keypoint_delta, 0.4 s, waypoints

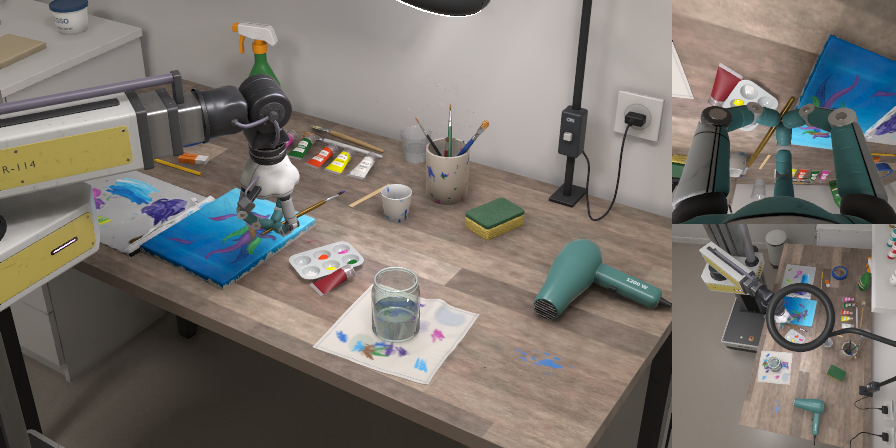R -134 883 1414, -1 99 13, -63 -11 77, 3, tips 0 -13 132, 7 3 132, -7 4 132. Camera 982, -2 53 85, 100 3 0

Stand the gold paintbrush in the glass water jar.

R531492465488492553507484552t500502499i496499498m504497498
